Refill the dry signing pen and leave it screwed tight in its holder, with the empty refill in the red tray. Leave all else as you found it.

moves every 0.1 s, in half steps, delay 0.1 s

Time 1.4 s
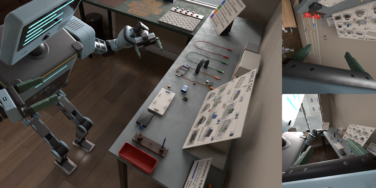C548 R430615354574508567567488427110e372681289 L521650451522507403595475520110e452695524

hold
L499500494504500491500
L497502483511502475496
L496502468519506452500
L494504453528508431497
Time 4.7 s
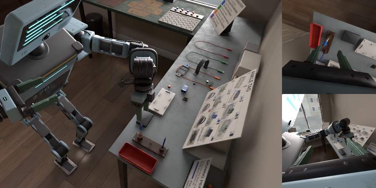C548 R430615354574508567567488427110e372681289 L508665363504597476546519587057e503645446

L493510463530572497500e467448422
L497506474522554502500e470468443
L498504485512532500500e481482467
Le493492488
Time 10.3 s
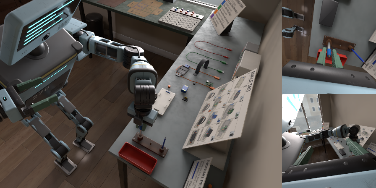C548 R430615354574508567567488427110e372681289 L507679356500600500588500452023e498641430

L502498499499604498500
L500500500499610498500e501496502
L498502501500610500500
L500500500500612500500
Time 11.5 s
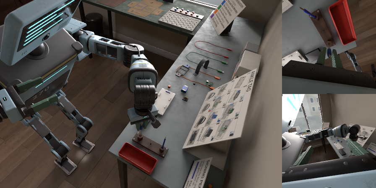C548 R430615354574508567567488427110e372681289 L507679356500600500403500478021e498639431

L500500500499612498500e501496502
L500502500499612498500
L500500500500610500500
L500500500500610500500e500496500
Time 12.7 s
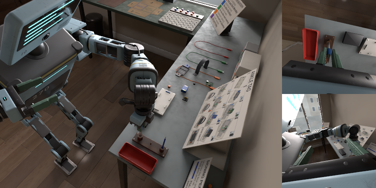C548 R430615354574508567567488427110e372681289 L507679356500600500560500580013e498638431

L500500500500494500500
hold
L500502500500498500496
hold
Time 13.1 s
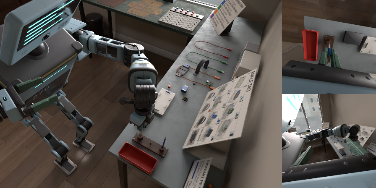C548 R430615354574508567567488427110e372681289 L507679356500600500559500581013e498638431

hold
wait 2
L500500500500454500500
L500500500500408500500e501496497
L500500500500392500500
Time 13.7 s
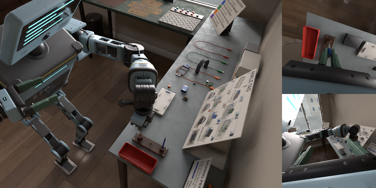C548 R430615354574508567567488427110e372681289 L507679356500600500547500588013e498639431

L500500500500392500500
L502500499501392502500e498498501
L502500499501390502500
L500500500500390500500
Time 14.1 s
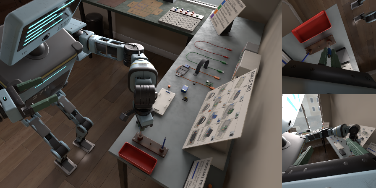C548 R430615354574508567567488427110e372681289 L507679356500600501459499591013e498638431

L500500500500390500500
L500500500498390501500e502500499
L500500500498390501500
L500500500500392500500
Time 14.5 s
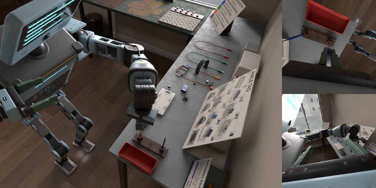C548 R430615354574508567567488427110e372681289 L507679356500600500405500531013e498639431

L502500499501392502500e498500501
L502500499501390502500
L502500499500390500500
L500500500500390500500
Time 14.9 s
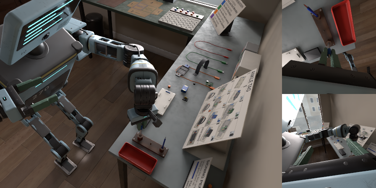C548 R430615354574508567567488427110e372681289 L507679355500600501413500451013e498639430

L500500500500390500500e501498502
L500500500500390500500
L502500499498390501500
L502500499498390501500
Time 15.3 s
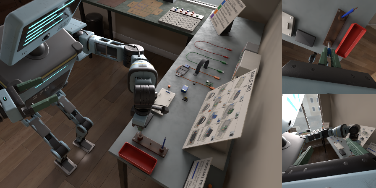C548 R430615354574508567567488427110e372681289 L507679355500600501477501403013e498639430

L500500500500392500500e500498500
L500502500500392500500
L500502500500390500500
L500502500498390501500
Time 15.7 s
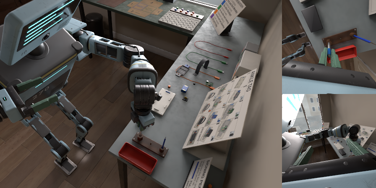C548 R430615354574508567567488427110e372681289 L507679355500600500547500412013e498640430

L500502500498406501510e502502503
L503502501500482500508
L502500499500564500500
L500498500500604500500
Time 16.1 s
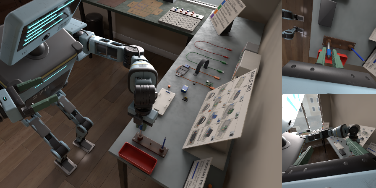C548 R430615354574508567567488427110e372681289 L507679356500600500581500441021e498641430

L498500501500610500500e501494502
L500500500499612498500
L500500500499612498500
L500500500500610500500
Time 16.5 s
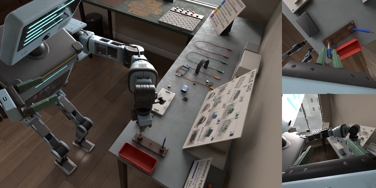C548 R430615354574508567567488427110e372681289 L507679356500600500512500401021e498640431

L500500500500612500500e500492500
L499500498500610500500
L500498500499610498500
L500502500501612497500
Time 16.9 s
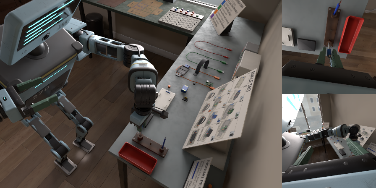C548 R430615354574508567567488427110e372681289 L507679355499600500434500425021e498639431

L501500502501612497500
L500500500500610500500e500494500
L500500500500610500500
L500500500500610500500
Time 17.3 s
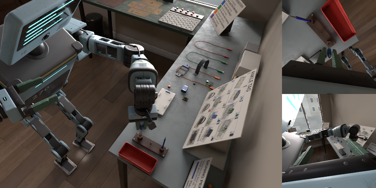C548 R430615354574508567567488427110e372681289 L507679356500600500400500498021e498639431

L500500500500612500500
L500500500499610498500e502492503
L500500500499612498500
L500500500499610498500
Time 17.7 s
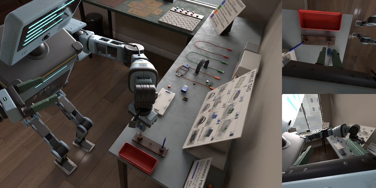C548 R430615354574508567567488427110e372681289 L507679356500600500425500566021e498639431

L499498498499610498500
L500500500502612499500e498494501
L500500500502612499500
L500500500499610498500
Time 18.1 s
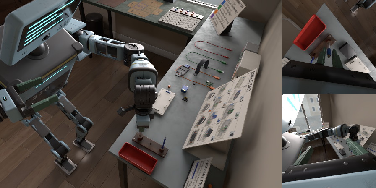C548 R430615354574508567567488427110e372681289 L507679356500600501509499600021e498638431

L500500500500600500488
L502500499500558500500
L500500500500512500500
hold
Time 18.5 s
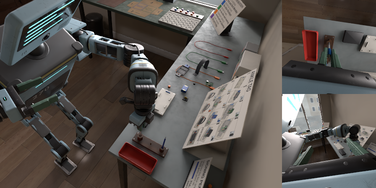C548 R430615354574508567567488427110e372681289 L507679355500600501561500579013e498638431

hold
L500500500500498500496
hold
hold
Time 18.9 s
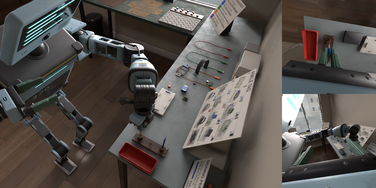C548 R430615354574508567567488427110e372681289 L507679356500600500559500581013e498638431

L500500500500454500500e500496500
L500500500500408500500
L500500500500392500500
L500500500498392501500e502498499
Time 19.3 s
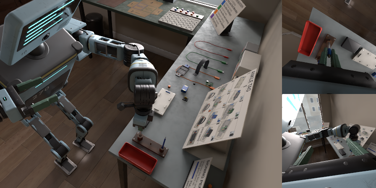C548 R430615354574508567567488427110e372681289 L507679356500600500519500598013e498638431

L500500500498390501500
L500500500501390502500
L500500500501390502500
L500500500500390500500e500498504
